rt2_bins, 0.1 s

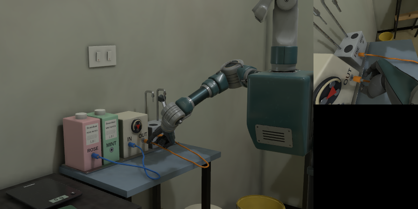R 637 -127 63, 76 18 -62, -7 -93 -35, 13, tips 15 27 124, 15 67 125, 7 43 74, -10 40 66, -21 38 59. Base. Camera -348 1140 511, 59 -78 -18, -80 -60 -1

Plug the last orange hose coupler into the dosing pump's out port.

0 128 128 128 128 128 128 232 128 133 128 128 124 128 128 128 128 128 128 128 128 128 128 128 128 128
